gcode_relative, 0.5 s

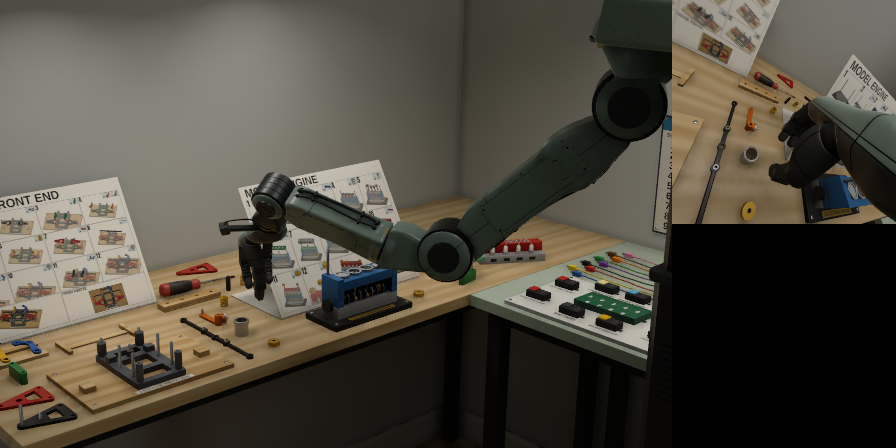R 729 308 926, 2 -4 -100, 92 -38 3, 43, tips 20 25 149, 27 87 150, 5 88 150, -16 88 145. Base. Camera -873 1419 1648, 74 -61 -29, -64 -77 0

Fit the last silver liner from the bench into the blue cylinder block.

G91 G1 X11.7 Y30.9 Z-24.9 A1.9 B1.4 C-6.4 S43.1
